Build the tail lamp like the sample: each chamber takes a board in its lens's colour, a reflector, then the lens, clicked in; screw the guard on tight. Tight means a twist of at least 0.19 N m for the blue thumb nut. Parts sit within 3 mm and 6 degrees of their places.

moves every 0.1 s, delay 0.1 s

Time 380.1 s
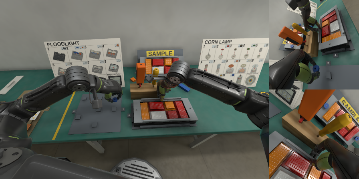C548 R538615336505596474492527596002t515538625i523555625m507555625r490543556l478542551e604570286 L477606329492599511416500445009t516469624i516436625m506455563r490457556l478459551e393586292 E512548

R502499501499500499500
R501499501
R500499501
hold
R500499500
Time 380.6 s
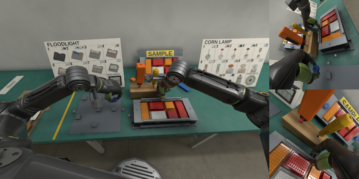C548 R538615336506596473492527596002t515537625i523555625m507554625r490543556l478542551e603570287 L477606329492599511416500445009t516469624i516436625m506455563r490457556l478459551e393586292 E512548

R500499499
R500499498
hold
R501499497
R502499498
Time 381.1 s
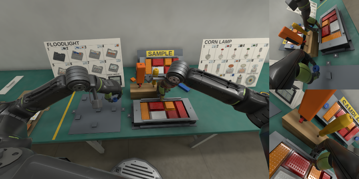C548 R538615336506596474492527596002t515538625i523555625m507555625r490543556l478542551e604570287 L477606329492599511416500445009t516469624i516436625m506455563r490457556l478459551e393586292 E512548

hold
R503499500
hold
R503499501500500500500
R502499501
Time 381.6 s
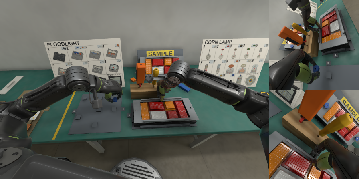C548 R538615336506596473492527596002t515538625i523555625m507555625r490543556l478542551e604570287 L477606329492599511416500445009t516469624i516436625m506455563r490457556l478459551e393586292 E512548

hold
R501500500
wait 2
R501502500
R501504500
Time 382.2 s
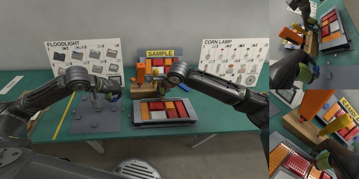C548 R538615336506596474492527596002t515538625i523555625m507555625r490543556l478542551e604570287 L477606329492599511416500445009t516469624i516436625m506455563r490457556l478459551e393586292 E512548

R501499499
hold
hold
hold
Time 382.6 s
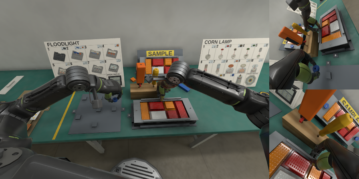C548 R538615336506596474492526596002t515538625i523555625m507555625r490543556l478542551e604570287 L477606329492599511416500445009t516469624i516436625m506455563r490457556l478459551e393586292 E512548

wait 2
R501498500
R502498500
R503498500499500500500
R505498500
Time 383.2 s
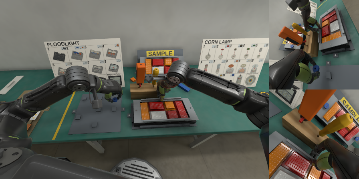C548 R538615336506596474492527596002t515538625i523555625m507555625r490543556l478542551e604570287 L477606329492599511416500445009t516469624i516436625m506455563r490457556l478459551e393586292 E512548

R504498501
R503499502
R502499503
hold
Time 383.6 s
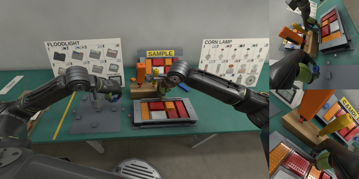C548 R539615336506596473492527596002t516537625i523555625m507554625r490543556l478542551e604570287 L477606329492599511416500445009t516469624i516436625m506455563r490457556l478459551e393586292 E512548

R501499503
R500499502
R499499501
R499499500
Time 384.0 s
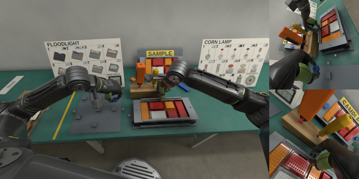C548 R538615336506596473492527596002t516537625i523555625m506554625r490543556l478542551e603570287 L477606329492599511416500445009t516469624i516436625m506455563r490457556l478459551e393586292 E512548

R499499499t500525489i499493497
R499499498
R499499498
R500499497
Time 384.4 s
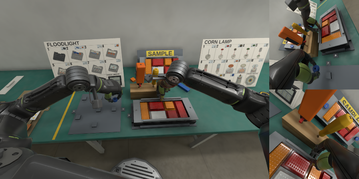C548 R538615336506596473492527596002t515538625i524555625m506555625r490543556l478542551e603570287 L477606329492599511416500445009t516469624i516436625m506455563r490457556l478459551e393586292 E512548

R501499497
R502499497
R502498498
R503498498
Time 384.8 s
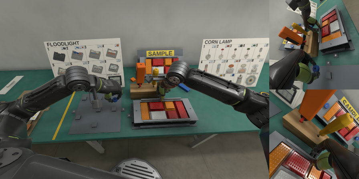C548 R538615335506596473492527596002t515538624i524556625m507555625r490543556l478542551e604570286 L477606329492599511416500445009t516469624i516436625m506455563r490457556l478459551e393586291 E512548

R504498499
hold
R504499501
R504499502
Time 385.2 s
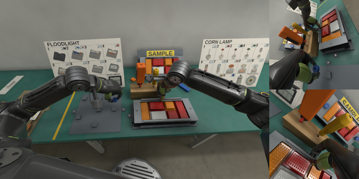C548 R539615335506596473492527596002t515538624i524556625m507555625r490543556l478542551e604570286 L477606329492599511416500445009t516469624i516436625m506455563r490457556l478459551e393586291 E512548

R504499502
R503499502
R502500501
R501500500
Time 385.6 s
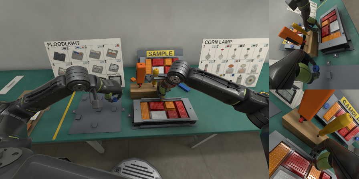C548 R539615336506596473492527596002t516538625i524555625m507555625r490543556l478542551e604570287 L477606329492599511416500445009t516469624i516436625m506455563r490457556l478459551e393586292 E512548

R501501500
hold
R501500500
hold
R501501500
R501503500 Lt501479493
R501505500
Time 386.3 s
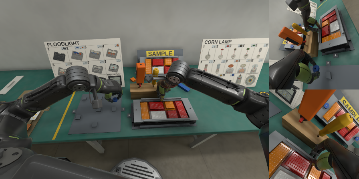C548 R538615336506596474492527596002t515538624i524555625m507555625r490543556l478542551e604570287 L477606329492599511416500445009t516469624i516436625m506455563r490457556l478459551e393586292 E512548

R501499499499500500500
hold
hold
hold
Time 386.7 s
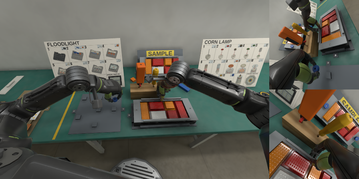C548 R538615336506596474492527596002t515538624i524555625m507555625r490543556l478542551e604570287 L477606329492599511416500445009t515469624i516436625m506455563r490457556l478459551e393586292 E512548

R501499500
hold
R501498500
R501495500499500500500
R501491500
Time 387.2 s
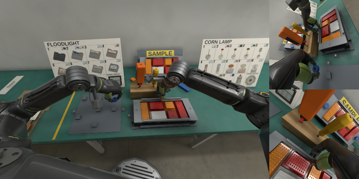C548 R538615336506596473492527596002t515538624i524555625m507555625r490543556l478542551e604570287 L477606329492599511416500445009t515469624i516436625m506455563r490457556l478459551e393586292 E512548

R501488500
R501488499
R502492499
R502495500
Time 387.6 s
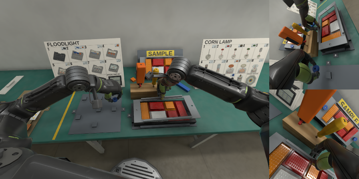C548 R538612336506596473492527596002t516538625i524556625m507555625r490543556l478542551e604568287 L477606329492599511416500445009t515469624i516436625m506455563r490457556l478459551e393586292 E512548

hold
Lt503480493
R502497500499500502500
R503496500499499507500
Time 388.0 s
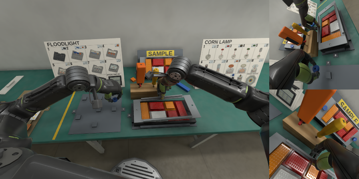C548 R538611336506596473492528596002t516538625i524556625m507555625r490543556l478542551e604568287 L477606329492599511416500445009t515469624i516436625m506455563r490457556l478459551e393586292 E512548

R504496500499499510500
hold
hold
R502497501500500501500
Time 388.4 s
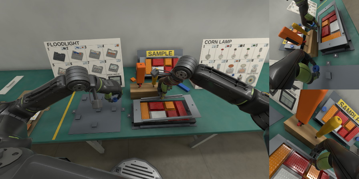C548 R538611336497596472488528595002t516538625i524556625m507555625r490543556l478542551e606570285 L477606329492599511416500445009t516469624i516436625m506455563r490457556l478459551e393586292 E512548

hold
hold
R504499500499500506500
R505500500498500511500
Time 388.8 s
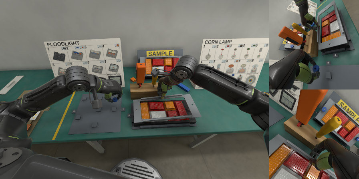C548 R538611336496596472487528595002t516538625i524556625m507555625r490543556l478542551e607570284 L477606329492599511416500445009t516469624i516436625m506455563r490457556l478459551e393586292 E512548

R504500500498500509500
Rt498525489m499491496
hold
hold
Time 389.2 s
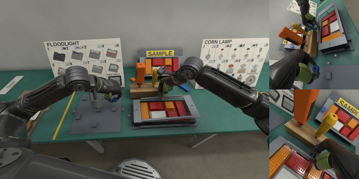C548 R538612336487594470485528595002t517538625i524556625m506555625r490543556l478542551e609573282 L477606329492599511416500445009t516469624i516436625m506455563r490457556l478459551e393586292 E512548

R504496500500500506500
R505495500500500511500
R504496499
R501497499500500503500
